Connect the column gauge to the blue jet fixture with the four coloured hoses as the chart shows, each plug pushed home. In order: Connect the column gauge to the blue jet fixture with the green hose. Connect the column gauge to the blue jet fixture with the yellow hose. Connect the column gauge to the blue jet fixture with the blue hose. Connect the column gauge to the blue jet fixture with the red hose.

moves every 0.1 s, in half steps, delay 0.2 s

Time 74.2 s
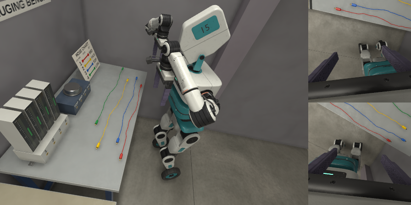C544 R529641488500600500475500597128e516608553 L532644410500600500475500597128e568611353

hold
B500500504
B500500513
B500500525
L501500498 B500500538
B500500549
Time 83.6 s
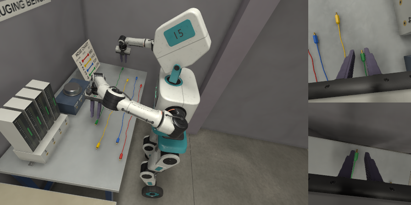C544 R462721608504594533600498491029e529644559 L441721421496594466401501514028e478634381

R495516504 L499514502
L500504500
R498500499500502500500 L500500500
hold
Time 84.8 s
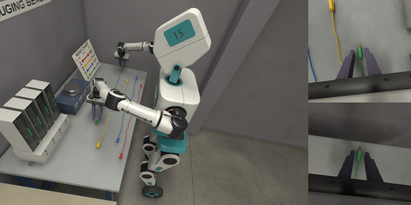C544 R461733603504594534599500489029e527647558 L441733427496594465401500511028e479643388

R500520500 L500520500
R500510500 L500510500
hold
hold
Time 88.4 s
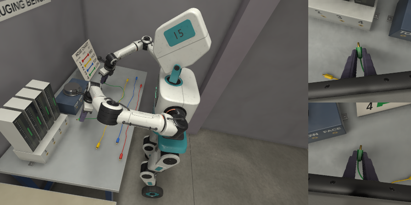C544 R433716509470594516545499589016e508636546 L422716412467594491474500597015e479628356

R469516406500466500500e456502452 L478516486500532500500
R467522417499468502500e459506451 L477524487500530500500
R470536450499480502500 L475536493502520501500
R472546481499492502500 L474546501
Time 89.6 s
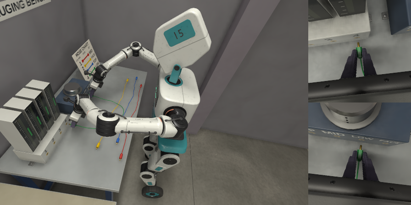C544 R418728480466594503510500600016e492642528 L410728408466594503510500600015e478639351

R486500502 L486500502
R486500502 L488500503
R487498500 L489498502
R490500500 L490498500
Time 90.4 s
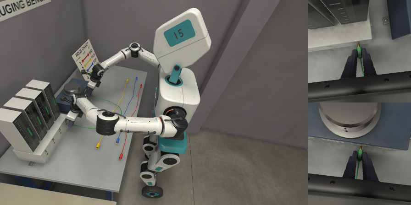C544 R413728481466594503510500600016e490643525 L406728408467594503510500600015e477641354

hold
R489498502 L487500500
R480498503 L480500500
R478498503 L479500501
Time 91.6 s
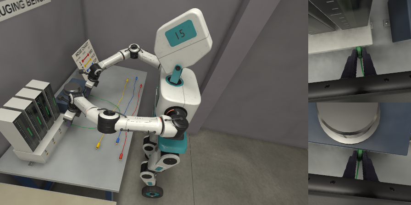C544 R410728481468595503510500600016e489645523 L404728409468595503510500600015e476643357

R504498501 L503500500
R504498501 L504500498
hold
hold
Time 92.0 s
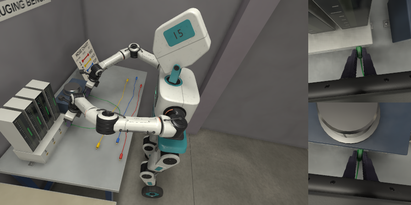C544 R410728481466594503510500600016e489644525 L404728409466594504510500600015e477642355

R504498501500500500514 L503498500500500500515
R503498500500500500513 L501498498500500500513
R502498501
L500498500
hold
R500498500 L500498500
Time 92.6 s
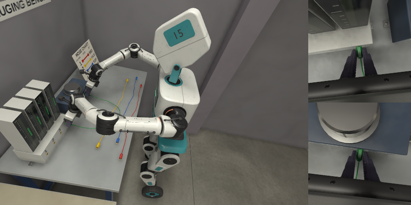C544 R410728481466594503510500600029e490644525 L404728409466594504510500599028e477642354

R508484503500502500500 L507486498500498500500
R518468509500506500500 L515468494500494500500
R531458526500514500500 L526456489500486500500
R540456543500524500500 L531454483500478500500e511456483
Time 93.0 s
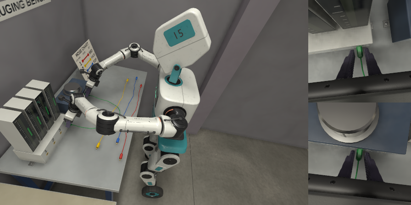C544 R412726482466594503511500599029e491642527 L405726408466594503509500600028e477640353

R548462556501530498500 L535464477498472499500e512458484
R552472564501534498500 L539472475500468497500e511466486
R555480567498536499500 L539480475501466498500e510470487
R555486567498538499500 L538484476500464500500
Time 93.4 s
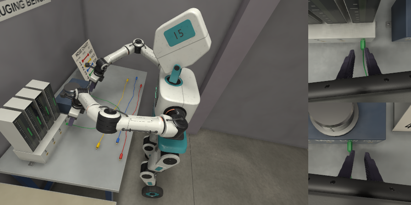C544 R421717492467594510529500596029e498636536 L412717404465594497491500600028e480631349

R552490567501538498500 L537488475498464499500
R552492567501536498500 L538492473498466499500
R552494567501536498500 L538496473501466498500
R552496567501536498500e540498530 L537496475501466498500
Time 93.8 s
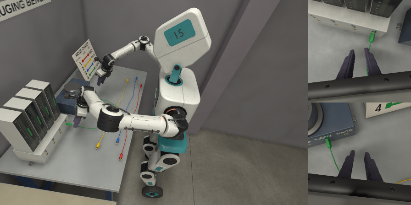C544 R433714506471594518555501583029e508635545 L420714399468594488465500594028e482626347

R550498566501536498500e541496529 L537498475498466499500
R552500564501536498500 L537498475498466499500
R553500566501536498500 L538500476500466500500
R553500566500538500500 L538502476500466500500
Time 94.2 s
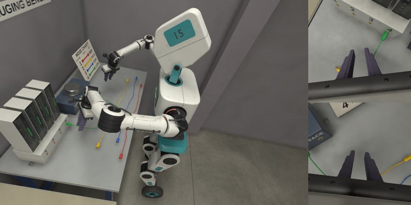C544 R444713521477594526576501565029e517635552 L428713393472594480442500581028e483623345

R553502566498538499500 L537502475498466499500
R553504566500536497500 L537502475500464497500
R552506564501536498500 L538504476501464498500
R552506564501536498500 L538506476500466500500
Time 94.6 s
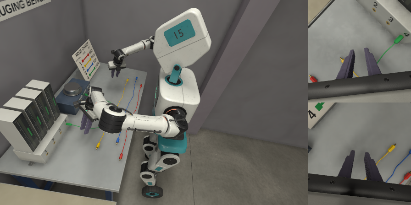C544 R456713536486594530591501541029e528638558 L437713388478594473422500563028e484622343

R552508564501536498500 L540510478498466499500
R552512564500536500500 L538512476498466499500e504496495
R551518562501534498500 L537518478500468500500e503498492
R546520558503532500500 L535522481500470500500e502504491
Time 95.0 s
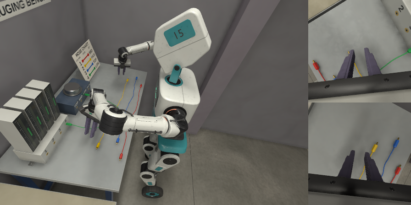C544 R468715550495594533599500515029e539643562 L445715382486594469408500540028e485622341

R539526548503528500500 L529528482501474498500
R532534537500522500500 L524532485501478498500
R521534526500514500500 L514532491500486500500
R510528513500508500500 L506528495
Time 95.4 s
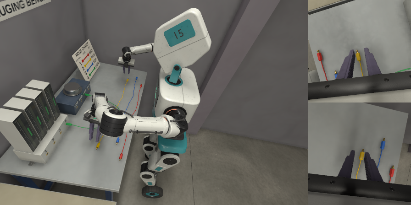C544 R476719561502594534600500494029e545646564 L452719378492594467402500521028e485623340

R502516504 L503518500500498500500
hold
R500500500
hold
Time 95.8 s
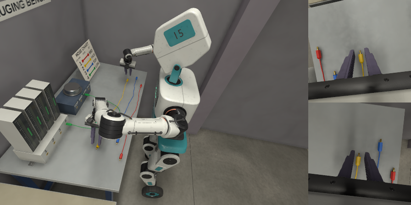C544 R479725564505594534599500486029e546647564 L454725377495594466401500514028e484626340

R500500497 L499500502
R498508486 L502508511
R497520478 L505520524
R497534475500498500500 L503532525
R499544479 L503542522500498500500
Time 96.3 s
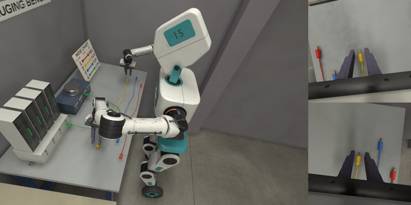C544 R479726563504594534599500487029e546647564 L454726378495594467401500514028e484626341

R500542487 L500542513
R499536494 L501538506500500500500
R500528497 L500528500
R500520500 L500520500
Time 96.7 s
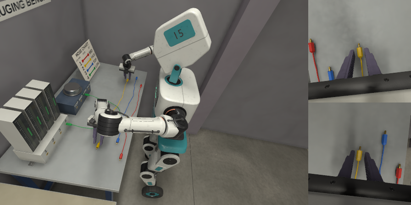C544 R479734559504594534599500488029e542647563 L454734383495594466401500514028e481631346

hold
R500504500 L500504500
R500500500
hold
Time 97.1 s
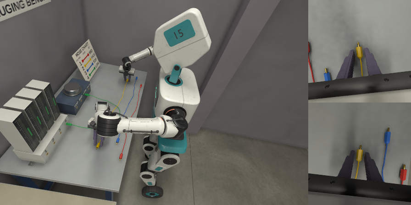C544 R479739558504594534599500488029e540648563 L455739383495594466401500514028e480634347

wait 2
R500500500500500500471 L500498500500500500471
hold
L500500500
hold
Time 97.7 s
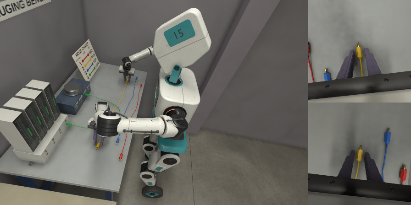C544 R479739558504594534599500488020e540648563 L454739383495594466401500514028e480634347

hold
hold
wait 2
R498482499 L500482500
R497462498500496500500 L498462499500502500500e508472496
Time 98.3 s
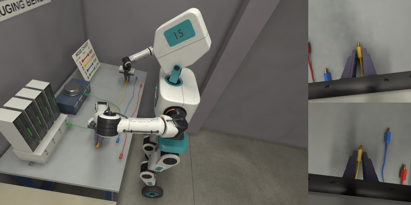C544 R479739558504594534599500488016e540648563 L454739383495594466401500514015e480634347

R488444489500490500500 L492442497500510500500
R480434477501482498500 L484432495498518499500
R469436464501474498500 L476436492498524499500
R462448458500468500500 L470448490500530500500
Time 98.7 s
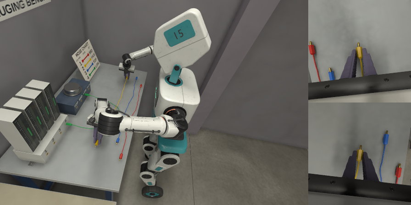C544 R476727556501594534600500495017e542647563 L453727382493594467402500521017e482627344

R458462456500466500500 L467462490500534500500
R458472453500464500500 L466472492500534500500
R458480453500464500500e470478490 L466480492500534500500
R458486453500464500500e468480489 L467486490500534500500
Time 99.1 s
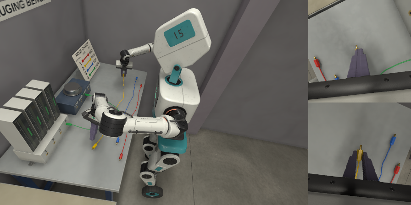C544 R469719547494594534598500518016e538644562 L447719381486594469409500542000e485623341

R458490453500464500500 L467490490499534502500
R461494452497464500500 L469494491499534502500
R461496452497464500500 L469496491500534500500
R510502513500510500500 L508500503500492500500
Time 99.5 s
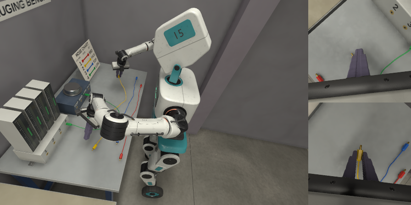C544 R458716536484594530588500547016e529640559 L439716378477594474425500566000e487622335

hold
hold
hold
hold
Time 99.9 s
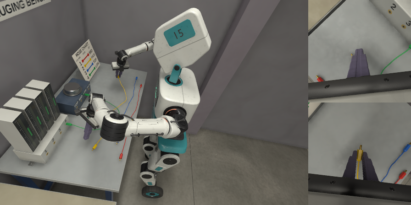C544 R460716538485594530590500543016e530641559 L440715379478594473423500564000e487623336

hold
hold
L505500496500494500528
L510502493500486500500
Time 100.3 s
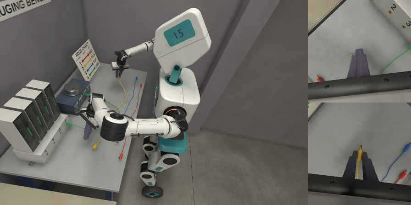C544 R460716537485594531590500543016e530641559 L440716379478594473423500564000e487623336

L516502492500480500500
L522506491500474500500
L524510488500470500500
L525516487500470500500
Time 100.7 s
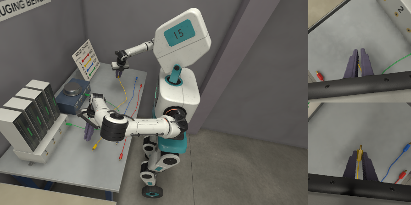C544 R460716537485594531590500543016e530641559 L442716377481594471416500554019e487623336

L524526488501474498500
L519532492501478498500
L509532494500486500500e494510505
L504528498e494508508
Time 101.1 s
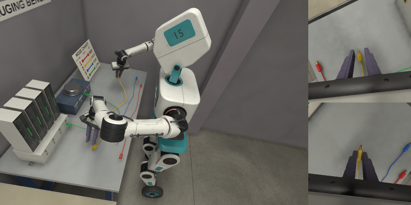C544 R460716537485594531590500543016e530641559 L448721375489594468406500533028e486625336

L503518500500498500500
hold
hold
hold
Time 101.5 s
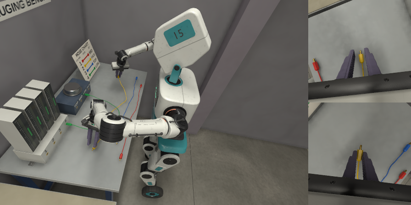C544 R460716537485594531590500543016e530641559 L449726374490594468405500530028e485626337

L503508512
L506518525
L509530527
L507540523
L503542512
